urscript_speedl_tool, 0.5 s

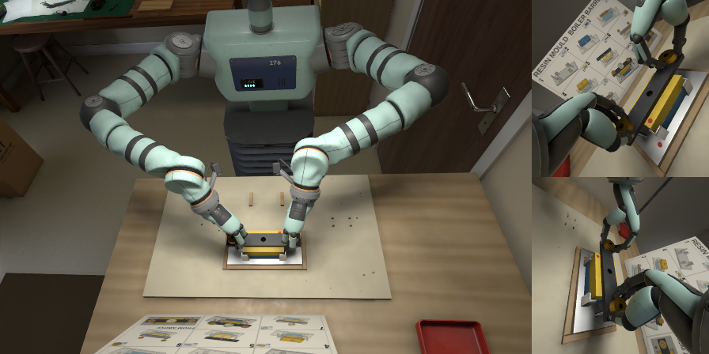R -124 708 343, 0 100 1, 74 0 -67, 18, tips 8 24 103, 20 51 104, 4 57 105. L 17 707 338, 0 100 0, 30 0 95, 18, tips 15 -26 103, 21 -56 105, 3 -57 105. Base. Camera 1683, -5 81 59, 100 7 0

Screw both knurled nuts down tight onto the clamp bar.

speedl(in_tool([0.002, 0.000, 0.000, 0.00, 0.00, 0.00]), a=5) # right
rq_move(247) # right
set_thumb([0.004, 0.000, 0.000]) # right
set_index([0.000, 0.000, 0.000]) # right
set_middle([0.000, 0.000, 0.000]) # right
speedl(in_tool([-0.001, 0.000, 0.001, 0.00, 0.00, 0.61]), a=5) # left
rq_move(247) # left
set_thumb([-0.001, 0.002, 0.001]) # left
set_index([0.000, 0.000, 0.000]) # left
set_middle([0.000, 0.000, 0.000]) # left
set_base([0.000, 0.000, 0.000])
